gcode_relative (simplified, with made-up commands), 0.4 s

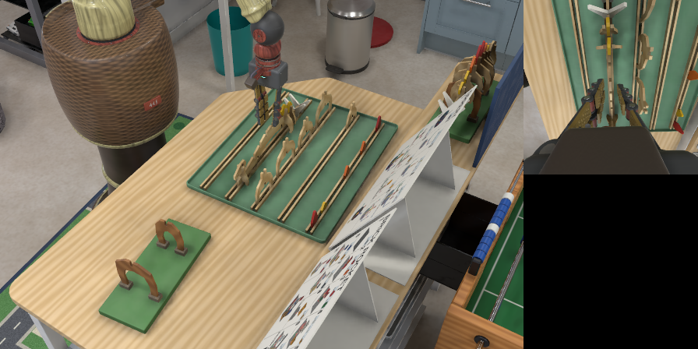R 543 155 124, -1 -1 -100, 96 28 -1, 26. Base. Camera 1472 -710 1171, -53 47 -71, 69 72 -3

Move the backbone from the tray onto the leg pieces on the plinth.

G91 G1 X-0.2 Y-2.3 Z0.2
